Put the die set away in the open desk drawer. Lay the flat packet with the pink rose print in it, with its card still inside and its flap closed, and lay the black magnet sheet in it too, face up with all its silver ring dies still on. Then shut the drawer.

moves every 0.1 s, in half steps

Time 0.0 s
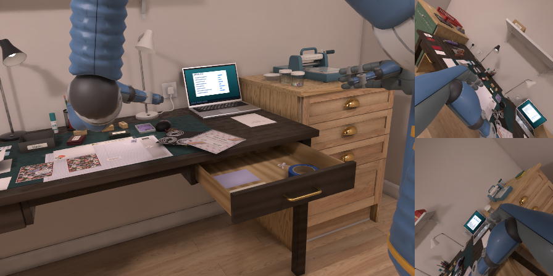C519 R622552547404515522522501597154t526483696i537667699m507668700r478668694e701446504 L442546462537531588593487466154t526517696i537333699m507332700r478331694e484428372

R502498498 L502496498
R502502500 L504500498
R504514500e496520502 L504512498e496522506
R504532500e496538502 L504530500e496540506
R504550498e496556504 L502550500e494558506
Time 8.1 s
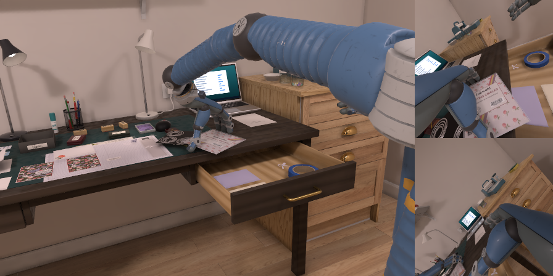C519 R623577547404515522522501597154t526483696i537667699m507668700r478668694e701470504 L496610559501600501438502421154t526545676i537306678m507305679r478304673e527508452

hold
L502492496
hold
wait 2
Lt500500503i500504504m500504504r500504504
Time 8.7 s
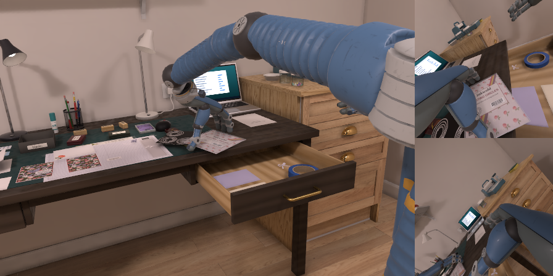C519 R623577547404515522522501597154t526483696i537667699m507668700r478668694e701470504 L496609559501600501438502421154t526545676i537306678m507305679r478304673e527508452

Lt500494508i500512510m500512510r500512511
Lt500488510i500512511m500512511r500512510
Li500512510m500508507r500513510
Lt500498503i500500499m500500499r500502501
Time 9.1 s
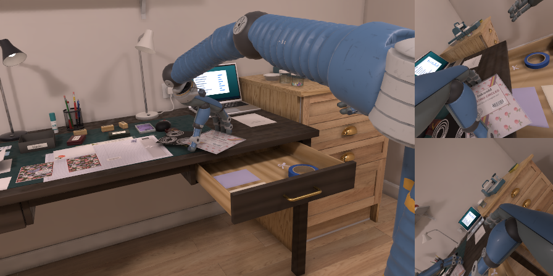C519 R623577547404515522522501597154t526483696i537667699m507668700r478668694e701470504 L497608560501600502438502421154t527539684i537315688m507313689r478314684e528508452

Lt500501498i500500497m500500497r500503501
Lr500501500
Lt499498500i500503502m500504502
Lt498497501i500504503
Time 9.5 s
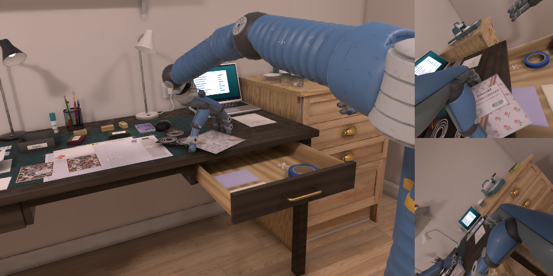C519 R623577547404515522522501597154t526483696i537667699m507668700r478668694e701471504 L496609559501600502438502421154t527539683i537315686m507313687r478314684e527508452

Lt499496502r501503501
Lt499494502i500505502m500505502
Lt499494503i500506503
Lt499494503m500506502
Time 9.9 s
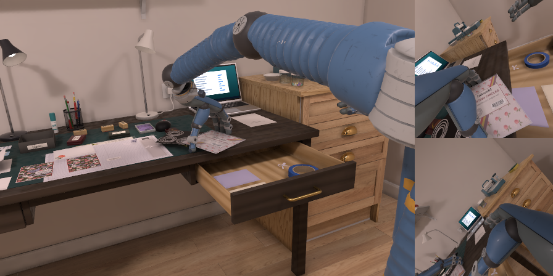C519 R623577547404515522522501597154t526483696i537667699m507668700r478668694e701470504 L496608559502600502438503421154t527536684i537316687m507314688r478314684e527508452

L502498494t499494502i500506503r500503501
L502496494
L502494494
L502492496
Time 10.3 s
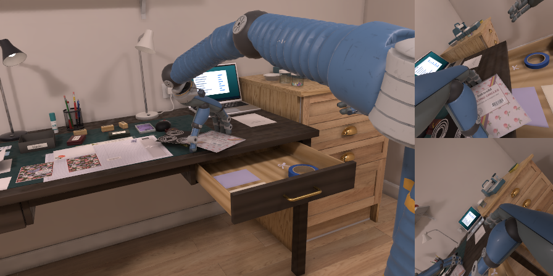C519 R623577547404515522522501597154t526483696i537667699m507668700r478668694e701471504 L496608559502600502438503421154t528533686i537317688m507314689r478316684e527507452

Lt497497501m501507502
L500494496t498496502i500505503m501509504r500502501
L500494494t500495502i500505503m500506503
Lt501494502
